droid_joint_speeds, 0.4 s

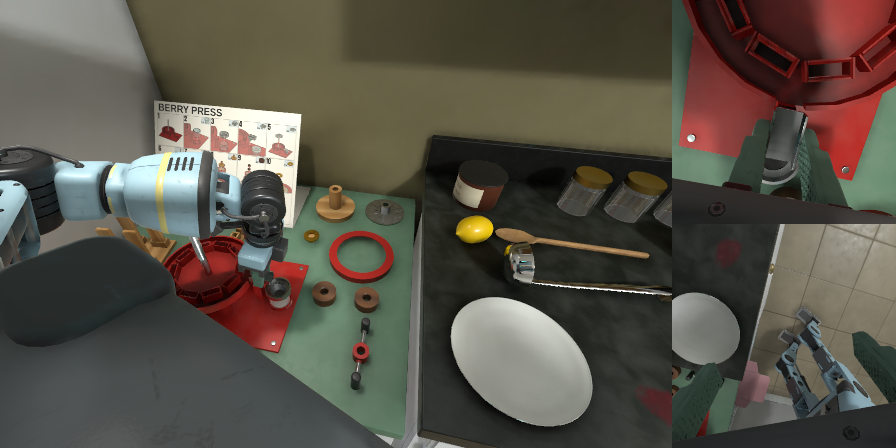R joints 130 57 -76 114 -61 115 -74, 349 -276 1261, 0 0 -100, -64 -76 -1, 110. L joints 83 69 -88 113 -108 86 -23, 382 395 891, -7 16 -98, 93 37 0, 25. Torso joints 488. Base. Head 33 43. Camera 122 45 1416, 61 40 -68, 54 -84 0

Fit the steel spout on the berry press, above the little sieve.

[0.00, 0.00, 0.00, 0.00, 0.00, 0.00, 0.00, 0.00, -0.07, -0.03, -0.03, -0.05, -0.06, -0.08, 0.00, 1.00, 0.000, 0.000, 0.000, 0.000, 0.00, 0.00]
